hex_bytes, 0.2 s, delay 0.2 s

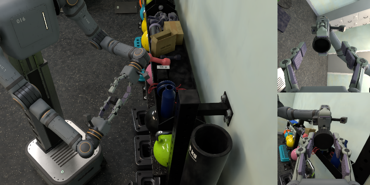R -107 891 802, 46 -29 84, 78 -31 -54, 43. L -94 879 825, -47 29 -83, -42 -91 -8, 83. Camera 1930, 0 72 70, 100 0 0

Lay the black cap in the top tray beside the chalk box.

800800800800800800AE47EC7D6847800800800986
